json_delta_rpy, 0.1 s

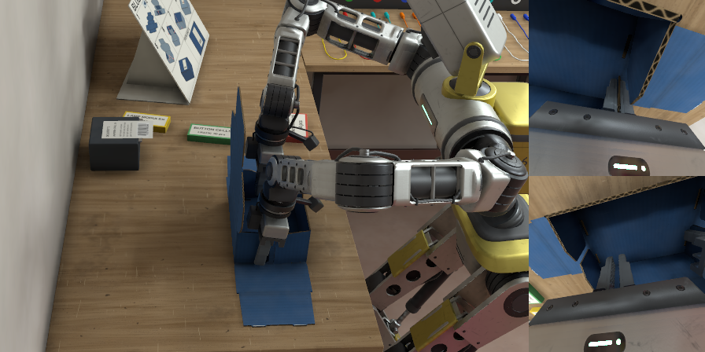R 424 -54 74, 12 1 -99, -1 100 1, 9. L 434 105 16, 18 0 -98, -2 100 0, 2. Base. Camera 594 1378 1093, -10 -82 -57, -99 9 5

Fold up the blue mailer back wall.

{"right": {"position": {"x": -3.0, "y": -17.8, "z": 9.4}, "rotation": {"roll": 0.4, "pitch": 0.4, "yaw": 0.0}, "grip": 0.00}, "left": {"grip": 0.00}}
